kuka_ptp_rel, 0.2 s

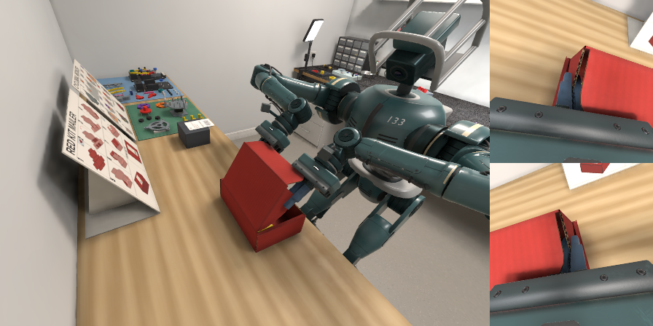R joints 105 36 -96 120 -130 85 93, 521 -108 142, 79 -4 -62, -8 -100 -4, 2. L joints 107 34 -99 118 -129 81 94, 528 94 137, 79 1 -62, 5 -100 5, 2. Torso joints 242. Base. Camera 826 374 535, -42 -69 -59, -87 48 5

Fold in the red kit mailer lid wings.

R: PTP_REL {A1 -2.42, A2 0.40, A3 -3.43, A4 5.07, A5 -11.73, A6 1.77, A7 6.50}
R: GRIP(0.3)
L: PTP_REL {A1 -2.10, A2 -0.10, A3 -3.08, A4 4.90, A5 -10.95, A6 2.58, A7 6.92}
L: GRIP(0.2)
